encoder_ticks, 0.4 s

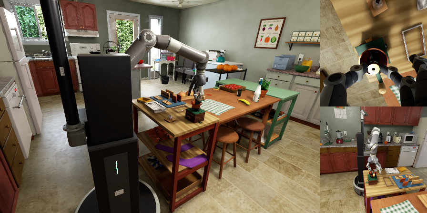R joints 67 42 -32 75 -1 82 -110, 95 -649 981, 0 0 -100, 97 -25 0, 24, tips 0 -25 175, 30 95 176, 0 22 178, -30 97 176. Torso joints 709. Base. Camera -796 77 1362, 83 -40 -38, -42 -91 3
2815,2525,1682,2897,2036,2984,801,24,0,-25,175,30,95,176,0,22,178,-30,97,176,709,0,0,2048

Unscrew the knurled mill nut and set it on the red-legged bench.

2878,2505,1788,2894,1965,2970,417,9,0,-11,171,30,95,176,0,1,170,-30,96,176,709,0,0,2048
